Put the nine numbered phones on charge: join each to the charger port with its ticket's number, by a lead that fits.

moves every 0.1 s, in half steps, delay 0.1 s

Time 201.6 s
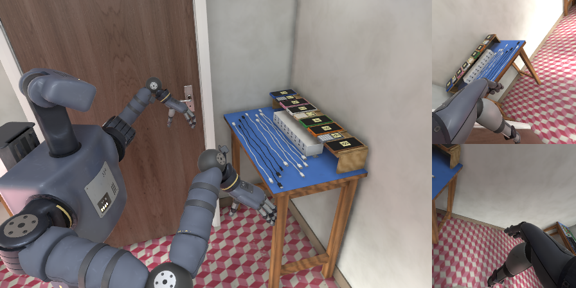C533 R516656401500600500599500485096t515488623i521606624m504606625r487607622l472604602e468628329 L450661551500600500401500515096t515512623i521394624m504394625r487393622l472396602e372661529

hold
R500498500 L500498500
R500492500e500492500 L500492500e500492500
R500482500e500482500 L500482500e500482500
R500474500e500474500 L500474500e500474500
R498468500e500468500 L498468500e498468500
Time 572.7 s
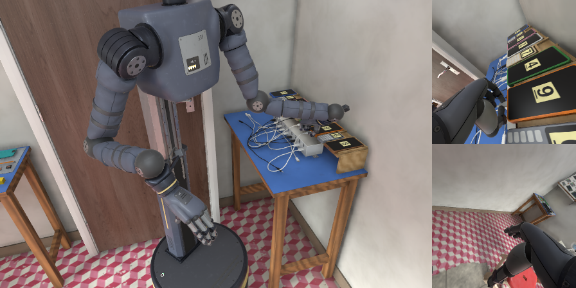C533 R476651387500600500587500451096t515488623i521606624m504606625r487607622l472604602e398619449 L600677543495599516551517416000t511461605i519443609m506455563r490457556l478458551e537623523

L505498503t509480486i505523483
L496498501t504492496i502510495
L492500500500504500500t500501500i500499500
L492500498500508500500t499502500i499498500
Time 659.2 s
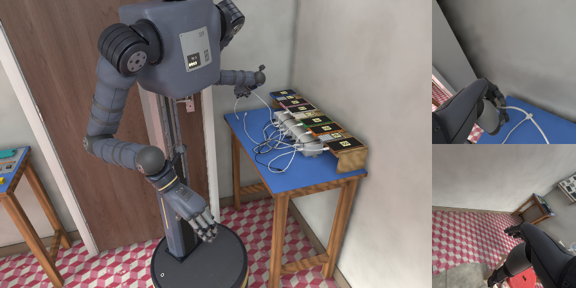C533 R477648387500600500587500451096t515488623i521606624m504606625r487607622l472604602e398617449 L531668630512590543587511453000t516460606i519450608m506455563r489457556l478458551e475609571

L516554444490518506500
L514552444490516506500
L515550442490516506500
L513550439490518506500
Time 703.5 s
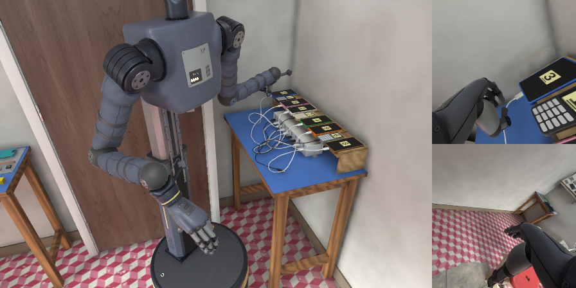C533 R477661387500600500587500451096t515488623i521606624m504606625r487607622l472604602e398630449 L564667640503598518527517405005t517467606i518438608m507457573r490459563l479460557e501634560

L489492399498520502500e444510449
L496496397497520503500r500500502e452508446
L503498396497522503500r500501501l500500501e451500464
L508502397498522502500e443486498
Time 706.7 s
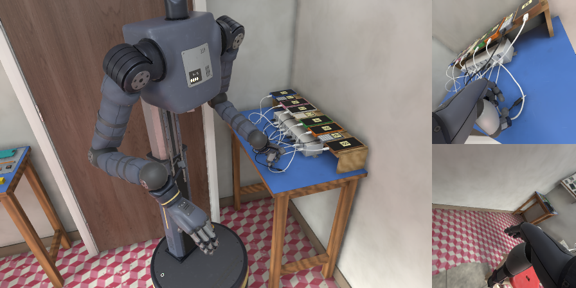C533 R477661387500600500587500451096t515488623i521606624m504606625r487607622l472604602e398629449 L555697513505600505434507425006t517468607i518438608m507457574r490460566l479461560e494633559

L512510492500498500500t500498499i500502499e524506495
L523520487500496502500t501495498i501505498m500500499r500499499l500500499e543510489
L525526487500496502500t500498499i500502499m499500500r500499500l500499500e538510484
L519528490t500501501i500499501r500500501l500500501
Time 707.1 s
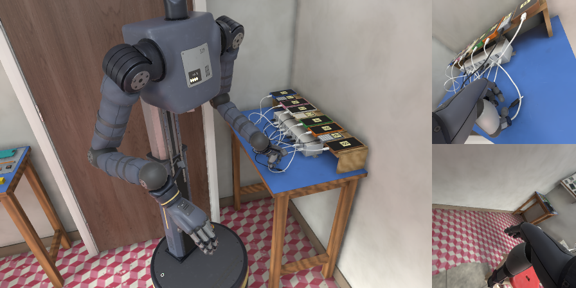C533 R476661387500600500587500451096t515488623i521606624m504606625r487607622l472604602e398630449 L558700512504600505436507424002t518465605i519441607m507457573r490460565l479461559e500635557

L508524493t500502501m500500501r500500501l500500501
L502518498
hold
L500504500
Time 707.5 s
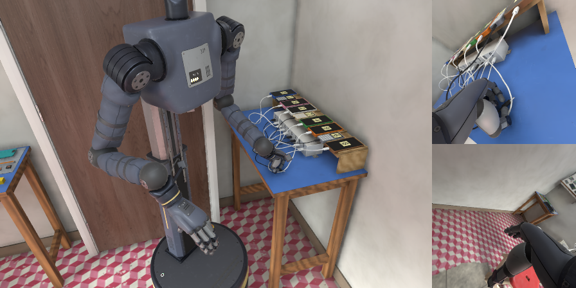C533 R476661387500600500587500451096t515488623i521606624m504606625r487607622l472604602e398630449 L560704511504600505436507424004t518467606i518439608m506457574r490460566l479461560e501635555

hold
hold
Lt500497501i500505500
Lt500496501
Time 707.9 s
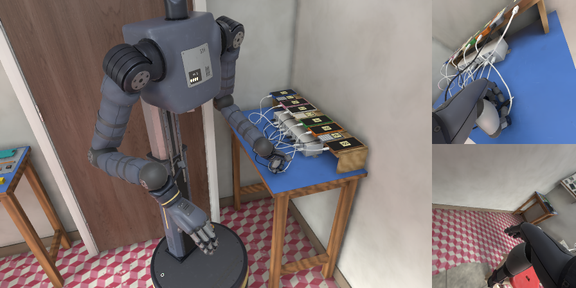C533 R476661387500600500587500451096t515488623i521606624m504606625r487607622l472604602e398630449 L560704511504600505436506424004t517466605i518439608m506457574r490460566l479461560e501635555

Li500505500
Lt500501501
Lt501499499i501503498r500500499l500500499
Lt501496497i501506496m500500497r500500497l500500497
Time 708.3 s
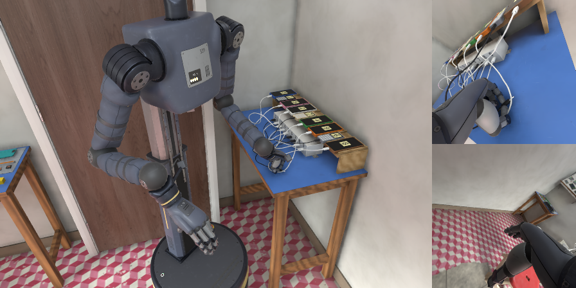C533 R476661387500600500587500451096t515488623i521606624m504606625r487607622l472604602e398630449 L560704510504600505436507423000t517465606i518444608m507457574r490460566l479461560e501635555

Lt501493496i502508495l501500497
Lm500500497r500500497
Li501507497m500500497r500500497l501499497
Lm500500497
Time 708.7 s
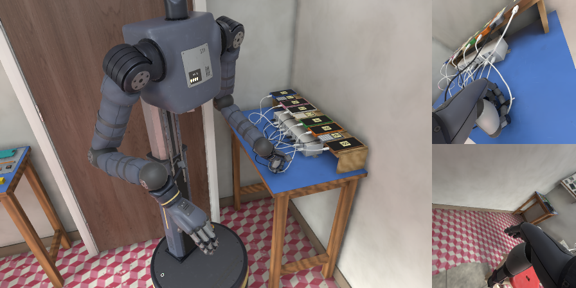C533 R476661387500600500587500451096t515488623i521606624m504606625r487607622l472604602e398630449 L560704510504600505436506424000t518464605i520445607m507457571r490460563l479461557e501635555

Lm500500497r500500497l500500498
L500502502t501492497m500500497r500500497l500500498
L500500502t501489495i502510494m500500497l500500498
L499498504t502485493i503514492m500500497r500499498l500499498
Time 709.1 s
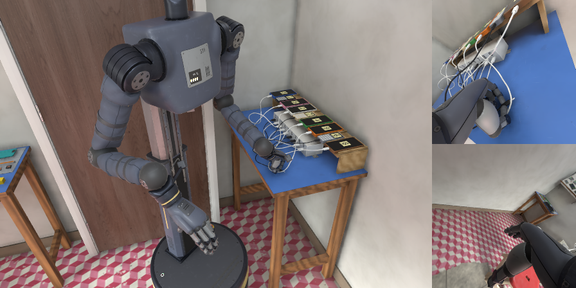C533 R476661387500600500587500451096t515488623i521606624m504606625r487607622l472604602e398630449 L560704510504600505436506424000t517464605i519445608m507456567r491460559l479460554e501635555

L499496506500498500500t502485492i503514491
L493494513500494500500t502485492m500499498r499499498l500499499
L490494518500490500500i503515490l500499499
L489494522500488500500m500499499r499499499
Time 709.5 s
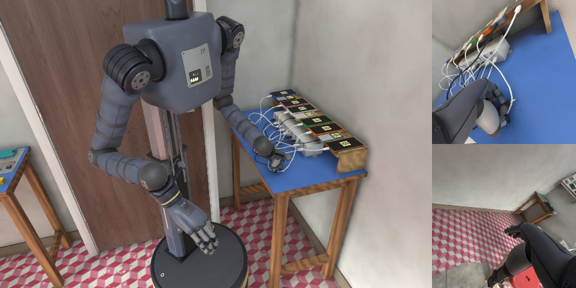C533 R477661387500600500587500451096t515488623i521606624m504606625r487607622l472604602e398630449 L559703512504600505437506422000t517463605i519446608m507456564r490459557l479459552e500635556

L491490523500488500500
L495478521500490500500
L503464523500492500500t503485492r500498499
L510450531498490502500e500490527
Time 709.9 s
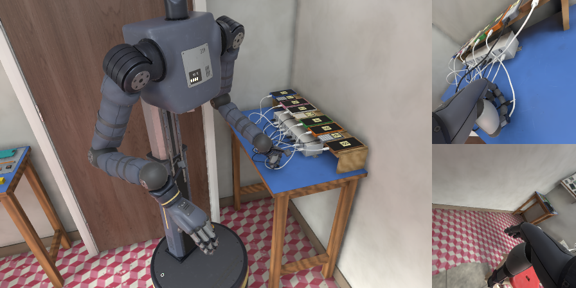C533 R476661387500600500587500451096t515488623i521606624m504606625r487607622l472604602e398630449 L558701517503600505444506417000t517463606i519446608m507455563r490458557l478458551e498634558

L514440540498488502500e503486533
L520432547498486502500e503486533
L523430554498486502500e501486531
L524432559496486501500e503486533
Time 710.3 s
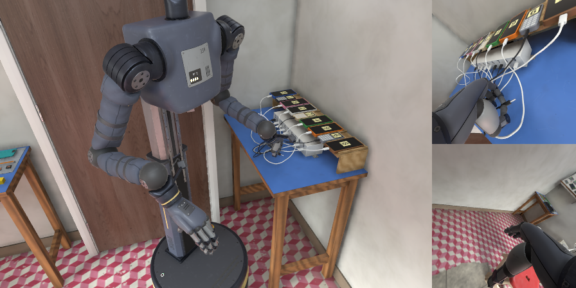C533 R477661387500600500587500451096t515488623i521606624m504606625r487607622l472604602e398629449 L560689524502600504451504413000t517463606i519446608m507455563r490457556l478458551e498632564

L521440564496484501500e500484535
L519448572498484502500e498480536
L516456575498486502500e494478536
L512466574498486502500e490478535
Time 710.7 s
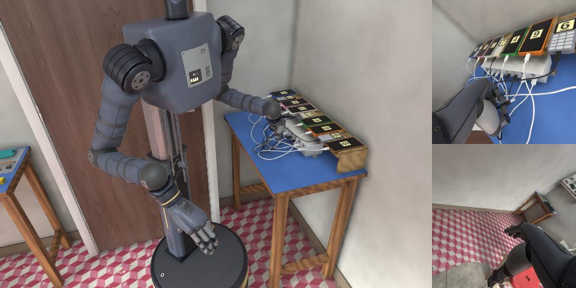C533 R476661387500600500587500451096t515488623i521606624m504606625r487607622l472604602e398629449 L565674540501600501462501407000t517463606i519446608m507455563r490457556l478458551e497627574

L508476567498488502500
L506480557500490502500
L507484544500492502500
L505488534500494500500
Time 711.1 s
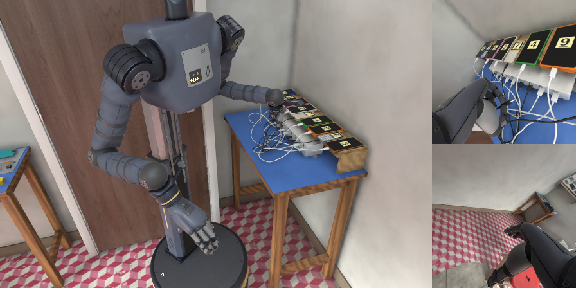C533 R476661387500600500587500451096t515488623i521606624m504606625r487607622l472604602e398630449 L567670552500600499469499405000t517463606i519446608m507455563r490457556l478458551e495624578

L503492523500496500500
L501496513
hold
hold
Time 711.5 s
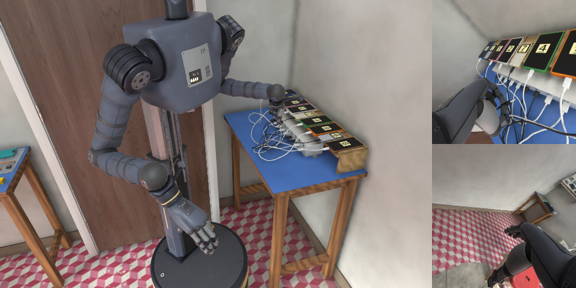C533 R477661387500600500587500451096t515488623i521606624m504606625r487607622l472604602e398630449 L567668558499600498472498404000t517463606i519446608m507455563r490457556l478458551e494622580

hold
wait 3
Le480516469
Le464530441
Le461534428
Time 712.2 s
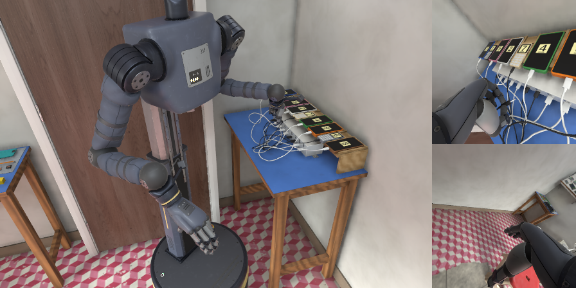C533 R477661387500600500587500451096t515488623i521606624m504606625r487607622l472604602e398629449 L568668558499600499472498404000t517463606i519446608m507455563r490457556l478458551e493623577

Le465530427
Le469526426
Le474522425
Le483514447
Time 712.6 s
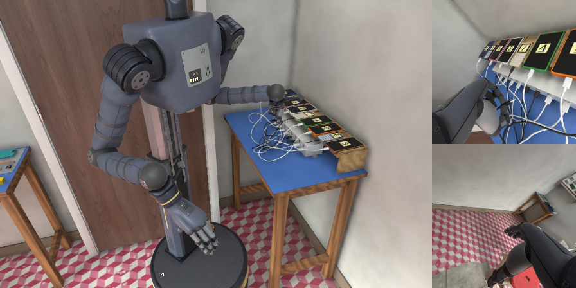C533 R476661387500600500587500451096t515488623i521606624m504606625r487607622l472604602e398629450 L567668558499600498472498404000t517463606i519446608m507455563r490457556l478458551e484631558

hold
hold
hold
hold
